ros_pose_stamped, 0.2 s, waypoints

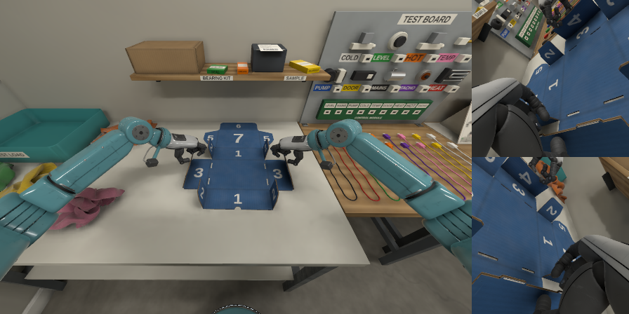R 606 -180 863, 19 5 -98, 51 85 14, 17, tips 18 25 107, 17 70 108, 6 43 74. L 613 161 864, 19 -5 -98, -48 86 -14, 17, tips 19 -25 107, 17 -70 107, 6 -44 75. Base. Head 0 44. Camera 184 0 1285, 72 0 -70, 0 -100 0
right_pose: {position: {x: 0.6062, y: -0.1796, z: 0.8628}, orientation: {x: 0.272, y: 0.957, z: 0.049, w: 0.085}}
right_gripper: {position: 0.0168}
right_thumb: {thumb_x: 0.0175, thumb_y: 0.0249, thumb_z: 0.1068}
right_index: {index_x: 0.0172, index_y: 0.0701, index_z: 0.1077}
right_middle: {middle_x: 0.0062, middle_y: 0.0435, middle_z: 0.0743}
left_pose: {position: {x: 0.6125, y: 0.1610, z: 0.8641}, orientation: {x: -0.256, y: 0.962, z: -0.050, w: 0.084}}
left_gripper: {position: 0.0169}
left_thumb: {thumb_x: 0.0189, thumb_y: -0.0248, thumb_z: 0.1067}
left_index: {index_x: 0.0171, index_y: -0.0697, index_z: 0.1073}
left_middle: {middle_x: 0.0062, middle_y: -0.0436, middle_z: 0.0746}
base: {forward: 0.0000, left: 0.0000, turn_left: 0.000}
head: {pan: 0.001, tilt: 0.768}

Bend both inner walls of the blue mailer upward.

right_pose: {position: {x: 0.6052, y: -0.1986, z: 0.8658}, orientation: {x: 0.272, y: 0.957, z: 0.050, w: 0.085}}
right_gripper: {position: 0.0187}
right_thumb: {thumb_x: 0.0171, thumb_y: 0.0236, thumb_z: 0.1085}
right_index: {index_x: 0.0172, index_y: 0.0693, index_z: 0.1078}
right_middle: {middle_x: 0.0062, middle_y: 0.0434, middle_z: 0.0736}
left_pose: {position: {x: 0.6116, y: 0.1799, z: 0.8671}, orientation: {x: -0.256, y: 0.962, z: -0.051, w: 0.085}}
left_gripper: {position: 0.0196}
left_thumb: {thumb_x: 0.0173, thumb_y: -0.0227, thumb_z: 0.1091}
left_index: {index_x: 0.0172, index_y: -0.0694, index_z: 0.1077}
left_middle: {middle_x: 0.0062, middle_y: -0.0436, middle_z: 0.0749}
base: {forward: -0.0001, left: 0.0001, turn_left: 0.000}
head: {pan: 0.002, tilt: 0.768}
